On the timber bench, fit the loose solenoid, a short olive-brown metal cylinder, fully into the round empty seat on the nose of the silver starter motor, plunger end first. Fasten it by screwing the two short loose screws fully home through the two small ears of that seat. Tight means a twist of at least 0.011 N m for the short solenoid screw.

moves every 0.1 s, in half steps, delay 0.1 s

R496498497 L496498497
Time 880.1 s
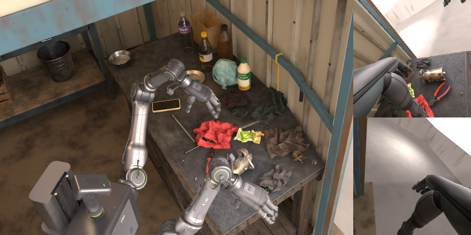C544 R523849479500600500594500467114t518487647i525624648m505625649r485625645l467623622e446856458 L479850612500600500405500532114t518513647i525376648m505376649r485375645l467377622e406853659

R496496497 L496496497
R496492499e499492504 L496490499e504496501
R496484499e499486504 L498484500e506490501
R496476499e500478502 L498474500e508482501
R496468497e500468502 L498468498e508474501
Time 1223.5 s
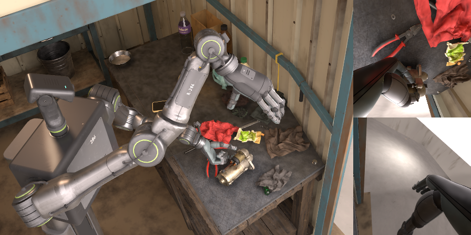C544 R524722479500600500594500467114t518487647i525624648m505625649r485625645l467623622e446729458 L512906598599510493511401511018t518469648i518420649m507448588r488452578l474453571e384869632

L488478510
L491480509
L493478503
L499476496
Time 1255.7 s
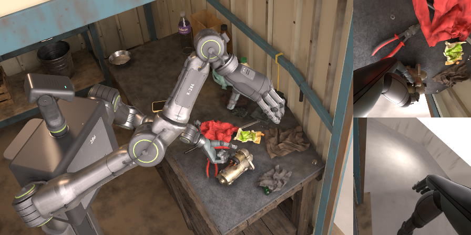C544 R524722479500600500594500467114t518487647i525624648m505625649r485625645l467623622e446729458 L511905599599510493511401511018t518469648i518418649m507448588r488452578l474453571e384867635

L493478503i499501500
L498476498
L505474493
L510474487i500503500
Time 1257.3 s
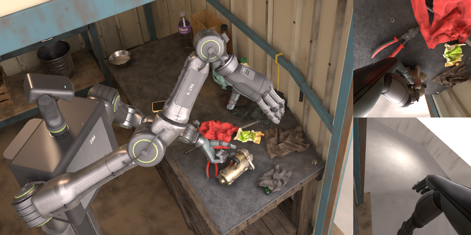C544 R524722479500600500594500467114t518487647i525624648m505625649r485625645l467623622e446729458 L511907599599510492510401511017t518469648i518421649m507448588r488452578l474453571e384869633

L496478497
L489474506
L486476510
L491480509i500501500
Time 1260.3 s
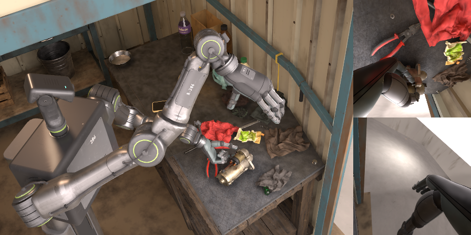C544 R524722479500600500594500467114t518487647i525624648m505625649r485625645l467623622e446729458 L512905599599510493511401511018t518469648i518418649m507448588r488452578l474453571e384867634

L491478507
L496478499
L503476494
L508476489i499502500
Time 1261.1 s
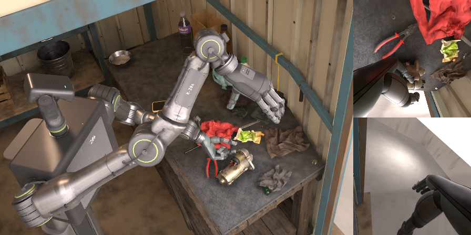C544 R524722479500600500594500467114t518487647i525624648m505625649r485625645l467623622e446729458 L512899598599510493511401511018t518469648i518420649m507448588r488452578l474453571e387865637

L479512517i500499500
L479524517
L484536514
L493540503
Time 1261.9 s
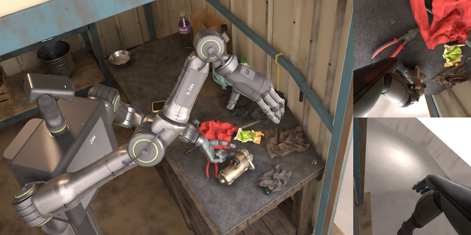C544 R524722479500600500594500467114t518487647i525624648m505625649r485625645l467623622e446729458 L511907600599510492510401511018t518469648i518419649m507448588r488452578l474453571e384868633

L503484494
L493476503
L488476510
L486478510
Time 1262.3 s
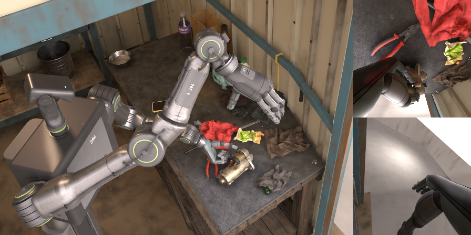C544 R524722479500600500594500467114t518487647i525624648m505625649r485625645l467623622e446729458 L512905599599510493511401511018t518469648i518418650m507448588r488452578l474453571e384867634

L491478507i500502499
L496476499
L503474494
L508474487i500503500
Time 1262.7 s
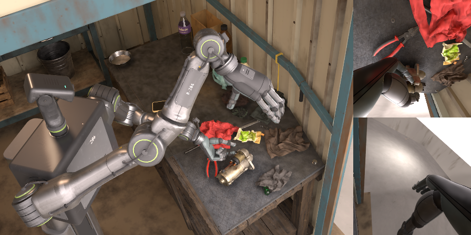C544 R523722479500600500594500467114t518487647i525624648m505625649r485625645l467623622e446729458 L510902600599510493511401510019t518469648i518417649m507448588r488452578l474453571e384865637

L513476484
L508482489
L498486500
L488498510i499500500
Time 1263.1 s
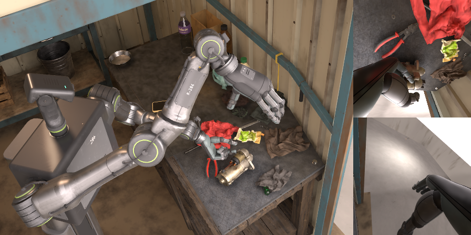C544 R524722478500600500594500467114t518487647i525624648m505625649r485625645l467623622e446729458 L512899598599510493511401511018t518469648i518420649m507448588r488452578l474453571e387865637

L479512517i500499500
L479524517i500500499
L484536512i500500499
L493540503i499500500
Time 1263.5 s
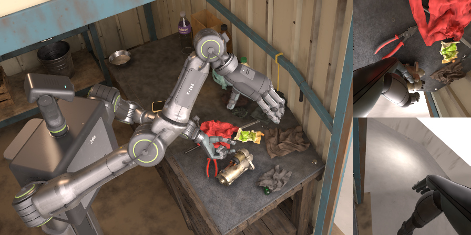C544 R523722479500600500594500467114t518487647i525624648m505625649r485625645l467623622e446729458 L510901601599510493511401511018t518469648i518420649m507448588r488452578l474453571e383865638

L505536491i500500501
L513526484
L515510480
L511496483
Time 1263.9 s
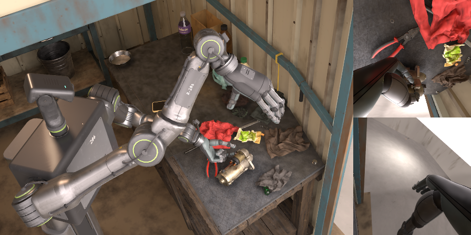C544 R524722479500600500594500467114t518487647i525624648m505625649r485625645l467623622e446729458 L511907600599510492510401511018t518469648i518419650m507448588r488452578l474453571e384868633

L503484492
L493476503
L488476510
L486478510
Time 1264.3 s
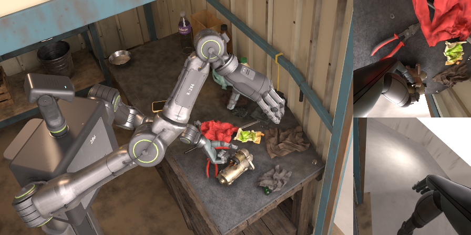C544 R524722479500600500594500467114t518487647i525624648m505625649r485625645l467623622e446729458 L512905599599510493511401511018t518469648i518418650m507448588r488452578l474453571e384867634

L491478507
L496478499i499501499
L503476494
L508474487
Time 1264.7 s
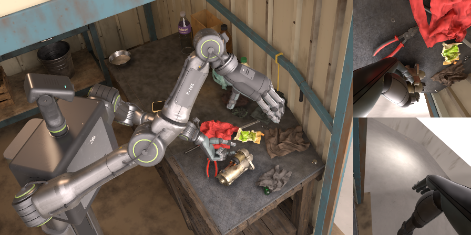C544 R523722479500600500594500467114t518487647i525624648m505625649r485625645l467623622e446729458 L511902600599510493511401510019t518469648i518417650m507448588r488452578l474453571e385865637

L513474484i500504499
L508480489i500501500
L498486498
L488498510
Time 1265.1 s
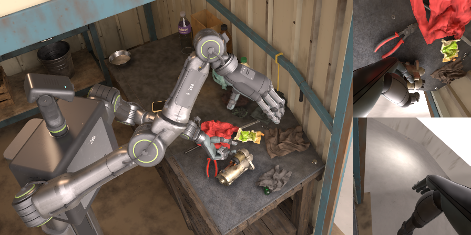C544 R524722478500600500594500467114t518487647i525624648m505625649r485625645l467623622e446729458 L513898598599510493511401511018t518469648i518419649m507448588r488452578l474453571e387865637

L479512519
L479524519
L484536512
L494540501
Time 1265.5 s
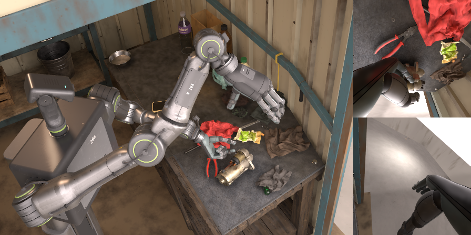C544 R523722479500600500594500467114t518487647i525624648m505625649r485625645l467623622e446729458 L510901601599510493511401511018t518469648i518419649m507448588r488452578l474453571e383865638

L505536491
L513526484
L515512480
L511496483
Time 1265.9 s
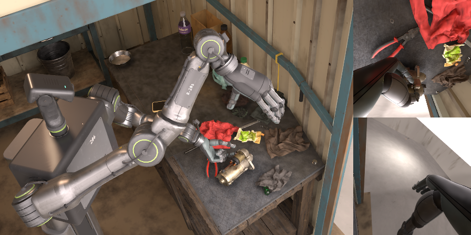C544 R524722479500600500594500467114t518487647i525624648m505625649r485625645l467623622e446729458 L511907600599510492510401511018t518469648i518419649m507448588r488452578l474453571e384868633

L501484492
L493476503
L488476510
L488478510
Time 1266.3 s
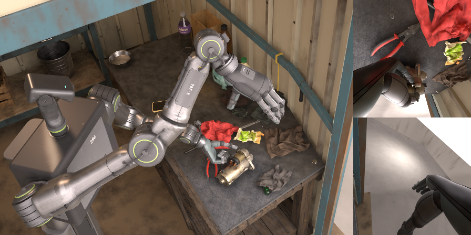C544 R524722479500600500594500467114t518487647i525624648m505625649r485625645l467623622e446729458 L512905599599510493511401511018t518469648i518419649m507448588r488452578l474453571e384867634

L491478507
L496476499
L503474494
L508474487
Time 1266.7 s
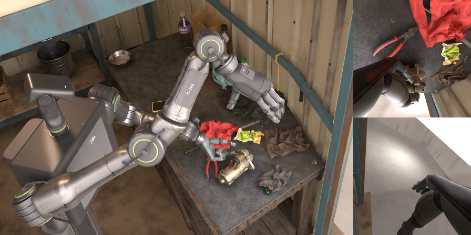C544 R524722479500600500594500467114t518487647i525624648m505625649r485625645l467623622e446729458 L511902600599510493511401510019t518469648i518417650m507448588r488452578l474453571e385865637

L513476484i500503500
L508482489i500501500
L498486498
L488496510
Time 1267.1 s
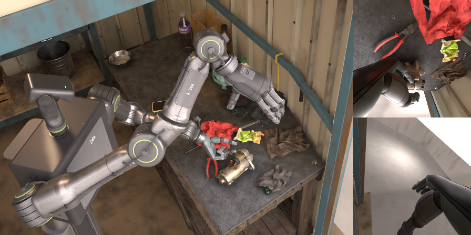C544 R524722478500600500594500467114t518487647i525624648m505625649r485625645l467623622e446729458 L513899598599510493511401511018t518469648i518419649m507448588r488452578l474453571e387865637

L479512519
L479526519
L484536512
L491534505
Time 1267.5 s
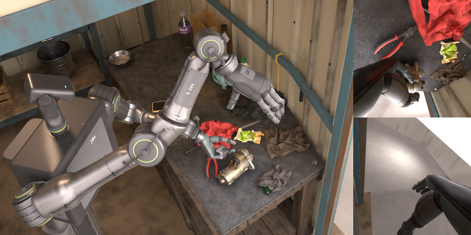C544 R523722479500600500594500467114t518487647i525624648m505625649r485625645l467623622e446729458 L510901601599510493511401511018t518469648i518420649m507448588r488452578l474453571e384865638

hold
L496508499
hold
hold
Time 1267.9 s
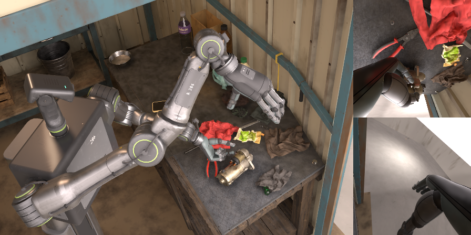C544 R524722479500600500594500467114t518487647i525624648m505625649r485625645l467623622e446729458 L510905601599510493511401511018t518469648i518419649m507448588r488452578l474453571e382866637

hold
L505508493
L510516485
L515514478
